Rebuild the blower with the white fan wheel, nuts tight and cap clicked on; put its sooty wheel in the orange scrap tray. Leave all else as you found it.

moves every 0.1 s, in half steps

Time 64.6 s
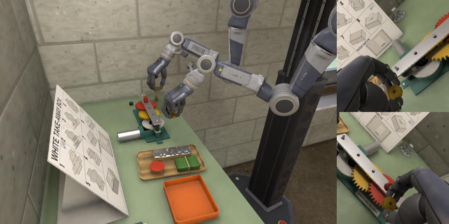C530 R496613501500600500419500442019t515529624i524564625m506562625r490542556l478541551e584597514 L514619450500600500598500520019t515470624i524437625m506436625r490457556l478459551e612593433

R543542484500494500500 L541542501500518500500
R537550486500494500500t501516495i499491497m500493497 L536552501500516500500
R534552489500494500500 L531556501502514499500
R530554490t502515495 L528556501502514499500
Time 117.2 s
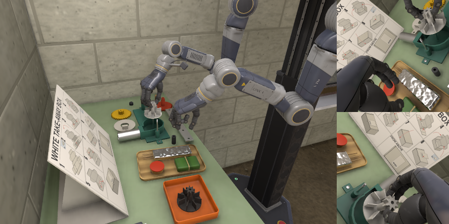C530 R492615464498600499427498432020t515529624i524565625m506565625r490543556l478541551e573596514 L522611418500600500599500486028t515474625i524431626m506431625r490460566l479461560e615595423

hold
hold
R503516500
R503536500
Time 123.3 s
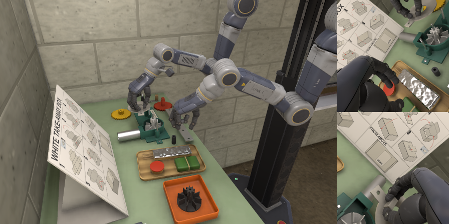C530 R481615460497600504415499447014t516531624i523556623m506565626r490543556l478542551e563595512 L522611418500600500599500486028t515474625i524431626m506431625r490460566l479461560e615595423

R584502481506488501500
R562514486506490501500
R538518491
R516512495
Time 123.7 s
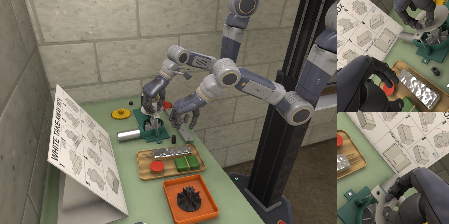C530 R494618457496600507418500442014t515531624i522556624m506565626r490543556l478542551e574597513 L523611418500600500599500486028t515474625i524431626m506431625r490460566l479461560e615595423

hold
hold
hold
R502502503498498501500
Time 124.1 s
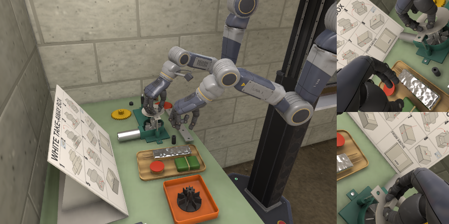C530 R495618456496600507418501442014t515531624i522556624m506565626r490543556l478542551e574597513 L522611418500600500599500486028t515474625i524431626m506431625r490460566l479461560e615595423

R501506504497496502500
R501512502
R503516500
R503510500
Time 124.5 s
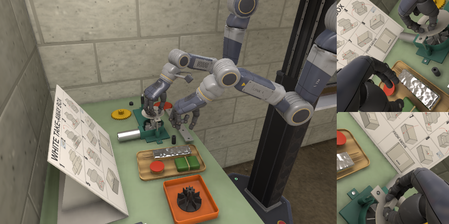C530 R495621457495600505420499441014t515531624i522556624m506565626r490543556l478542551e577597513 L522611418500600500599500486028t515474625i524431626m506431625r490460566l479461560e615595423

R501502502t497517494m500483492
hold
hold
R502518499498502501500
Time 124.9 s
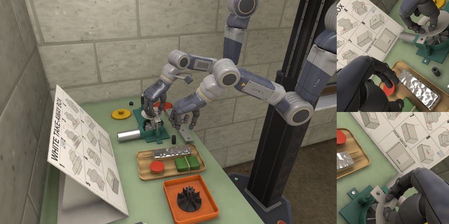C530 R494622457495600505419499441014t515531624i522556623m507565626r490543556l478542551e577597513 L522611418500600500599500486028t515474625i524431626m506431625r490460566l479461560e615595423

R503536498498504501500
R504546499497504500500
R503546500494502499500m499484493
R501536502
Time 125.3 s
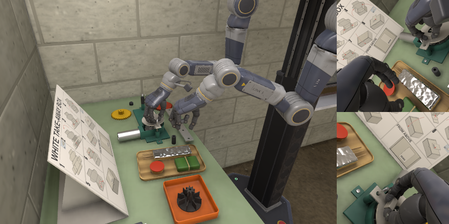C530 R495631456495600503418498443014t514531624i522555623m507565626r490543556l478542551e581597513 L522611418500600500599500486028t515474625i524431626m506431625r490460566l479461560e615595423

R503520500
R501508502501500502500i500501500m499483492
R502504503504500502500
R501502504
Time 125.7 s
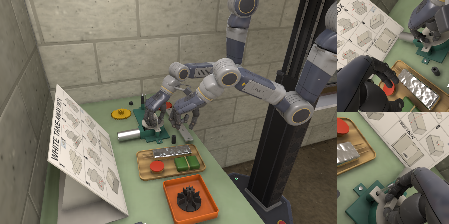C530 R494634457494600503418497443015t514531624i522556623m507565626r490543556l478542551e582597513 L522611418500600500599500486028t515474625i524431626m506431625r490460566l479461560e615595423

R500502503503500500500
R501500504503500500500
hold
hold
R500500503t499513496i500499500m499487495
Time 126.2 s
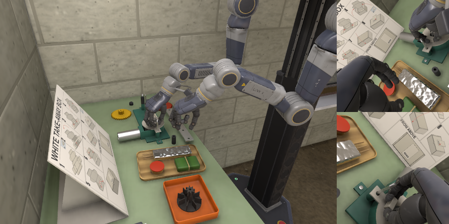C530 R495634457494600505418498443015t514531624i523556623m507565626r490543556l478542551e582597513 L522611418500600500599500486028t515474625i524431626m506431625r490460566l479461560e615595423

R500502503t499504499i500499500m500495499
Rt500499500i500501500m500501500
Rt500498500i500503500m500502500
Rt500497500i500505500m500503500
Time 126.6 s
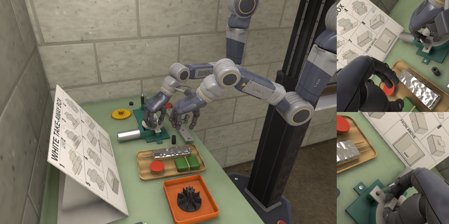C530 R494635457494600505418498443018t515529624i523557623m507567626r490543556l478542551e582597513 L523611418500600500599500486028t515474625i524431626m506431625r490460566l479461560e615595423

Rt499496500i500505501m500504500
Rt499490500i500513501m500508499r500498504l501498504
Rt499489501i500515502r500499503l500499503
Rt500489501i501515501m499504499r500498507l501498506
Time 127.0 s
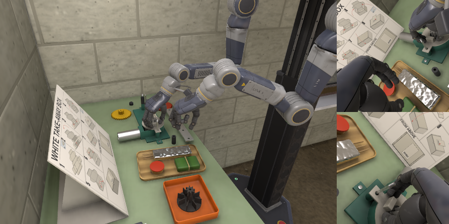C530 R494635457494600505418498443036t514522624i523572625m507575625r490542559l478540554e581597513 L522611418500600500599500486028t515474625i524431626m506431625r490460566l479461560e615595423

R504498502t500492501i501507501m499500500r500500504
R504480502t501493500i501500500m500498500r500500504l500500502
R501458502t501496500i500497500m500498500r500500502l500500502
R490434507t500503500i500497500r500500502
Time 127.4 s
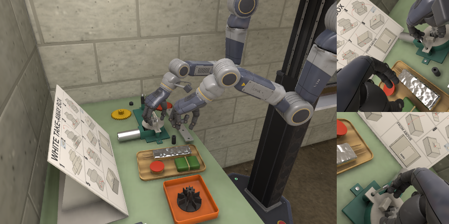C530 R494629458494600505418498443044t515515624i524574625m506573625r490541564l478540557e581597513 L522611418500600500599500486028t515474625i524431626m506431625r490460566l479461560e615595423

R477426520500498500500t500505500l501499503
R454450542499494498500t500505500r500500502
R432480562498492497500t500503500r500499501
R422496572498494497500r500499501e440490513
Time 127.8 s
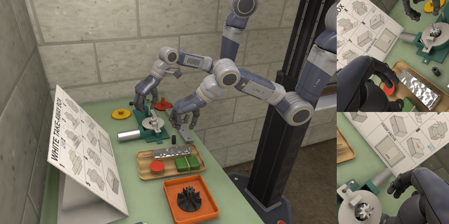C530 R482620468496600504420499439038t515520624i524573625m506573625r490541566l479539560e571596513 L522611418500600500599500486028t515474625i524431626m506431625r490460566l479461560e615595423

R422498572498494497500
R422500572498494497500
R422504569498494497500
R429526565499494498500
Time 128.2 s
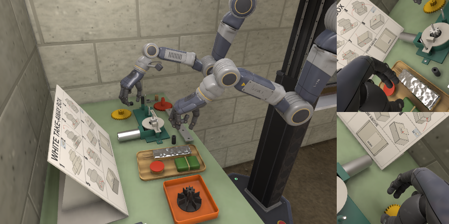C530 R465621483498600502423500436037t515520624i524573625m506573625r490540566l479539560e557593517 L522611419500600500599500486028t515474625i524431626m506431625r490460566l479461560e615595423

R435548560499494498500
R440560556497494500500
R443558551497496500500
R456546541500498500500
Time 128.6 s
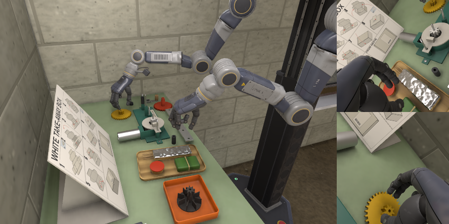C530 R452634495500600500426500433037t515520624i524573625m506573625r490540566l479539560e547587520 L522611419500600500599500486028t515474625i524431626m506431625r490460566l479461560e615595423

R471532527500498500500
R488516514
hold
hold
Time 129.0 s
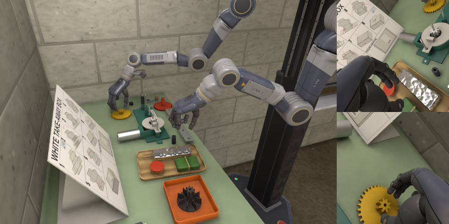C530 R449637498500600500426500432037t515520624i524573625m506573625r490540566l479539560e543585521 L522611419500600500599500486028t515474625i524431626m506431625r490460566l479461560e615595423

hold
hold
hold
R502514496
R501528494t500504500i500496500m500496500
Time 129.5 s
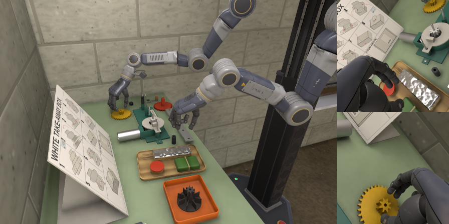C530 R449638497500600500426500432037t515520624i524573625m506573625r490540566l479539560e543585521 L522611419500600500599500486028t515474625i524431626m506431625r490460566l479461560e615595423

R502526496t500512500i500488500m500488500
R502516499t500504500i500498500m500498500
R503508500t500500499i500498500m500498500
Rt500502499i500498499m500498499
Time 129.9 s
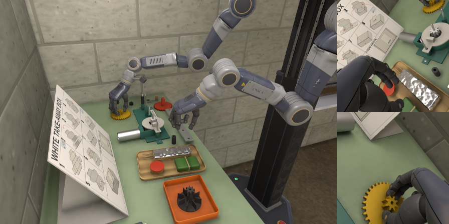C530 R449643497500600500426500432026t515526624i524568626m506568625r490540566l479539560e542585520 L522611419500600500599500486028t515474625i524431626m506431625r490460566l479461560e615595423

Rt501508499i499493499m500494499r500500499l500501499
Rt501514497i499491498m500492497r500500497l501500497
Rt501514496m500493497
Rt501514496i499493498r500500497l501500497
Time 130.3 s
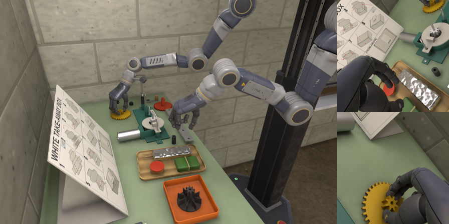C530 R448643497500600500426500432020t515529624i524564625m507564625r490540564l479539557e542585520 L522611419500600500599500486028t515474625i524431626m506431625r490460566l479461560e615595423

Rr500500497l501500497
hold
R503496498m499494498r500500497l500500498
Rr500500497l500500498
